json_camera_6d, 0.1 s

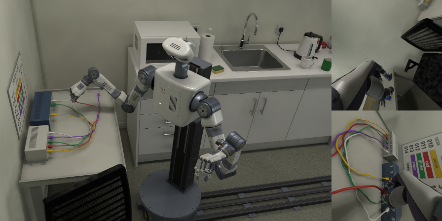R -597 -69 2073, -53 55 65, -42 50 -76, 2, tips 16 35 125, 17 58 126, 7 45 62, -10 43 56, -22 42 51. L 160 294 1395, -30 95 -3, 87 28 39, 15, tips 15 -26 124, 15 -69 125, 6 -44 74, -10 -41 66, -22 -39 59. Base. Camera 1303, 8 -82 -57
{"right": {"position": [-0.597, -0.069, 2.073], "rotation": [0.740, 0.672, 0.031, -0.420, 0.498, -0.759], "gripper": 0.002, "thumb": [0.016, 0.035, 0.125], "index": [0.017, 0.058, 0.126], "middle": [0.007, 0.045, 0.062], "ring": [-0.010, 0.043, 0.056], "little": [-0.022, 0.042, 0.051]}, "left": {"position": [0.160, 0.294, 1.395], "rotation": [-0.383, -0.090, 0.919, 0.875, 0.285, 0.392], "gripper": 0.015, "thumb": [0.015, -0.026, 0.124], "index": [0.015, -0.069, 0.125], "middle": [0.006, -0.044, 0.074], "ring": [-0.010, -0.041, 0.066], "little": [-0.022, -0.039, 0.059]}, "base": [0.000, 0.000, 0.000]}

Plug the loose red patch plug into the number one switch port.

{"right": {"position": [-0.609, -0.043, 2.028], "rotation": [0.788, 0.598, 0.148, -0.256, 0.537, -0.804], "gripper": 0.000, "thumb": [0.021, 0.060, 0.115], "index": [0.020, 0.034, 0.115], "middle": [0.007, 0.045, 0.062], "ring": [-0.011, 0.043, 0.055], "little": [-0.021, 0.041, 0.051]}, "left": {"position": [0.160, 0.294, 1.395], "rotation": [-0.383, -0.090, 0.919, 0.875, 0.285, 0.392], "gripper": 0.015, "thumb": [0.015, -0.026, 0.124], "index": [0.015, -0.069, 0.125], "middle": [0.006, -0.044, 0.074], "ring": [-0.010, -0.041, 0.066], "little": [-0.021, -0.039, 0.059]}, "base": [0.000, 0.000, 0.000]}
